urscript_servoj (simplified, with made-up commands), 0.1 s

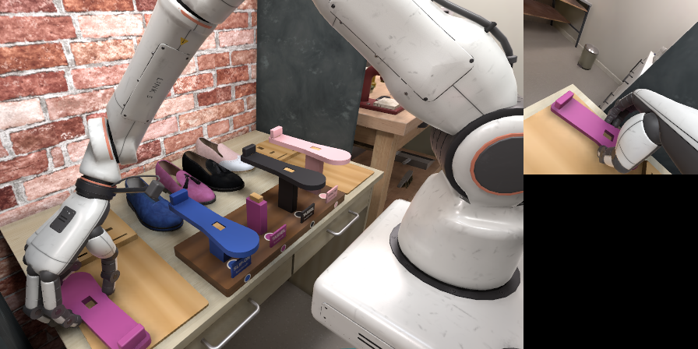R joints -27 43 97 43 50 -129, 519 384 28, -1 -1 -100, -17 99 -1, 50, tips 22 32 176, 34 102 178, 10 104 178, -14 58 83, -31 58 75. Torso joints 508. Base. Camera 28 453 495, 60 -64 -48, -73 -68 0
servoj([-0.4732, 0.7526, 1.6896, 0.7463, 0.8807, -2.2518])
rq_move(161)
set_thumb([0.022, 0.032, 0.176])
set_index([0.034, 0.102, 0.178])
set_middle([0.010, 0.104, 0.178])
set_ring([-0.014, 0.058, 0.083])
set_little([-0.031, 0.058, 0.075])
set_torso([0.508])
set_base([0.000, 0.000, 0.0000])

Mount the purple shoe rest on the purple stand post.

servoj([-0.4730, 0.7323, 1.6923, 0.7276, 0.8929, -2.2345])
rq_move(189)
set_thumb([0.023, 0.059, 0.169])
set_index([0.032, 0.088, 0.175])
set_middle([0.009, 0.089, 0.174])
set_ring([-0.014, 0.059, 0.081])
set_little([-0.031, 0.059, 0.072])
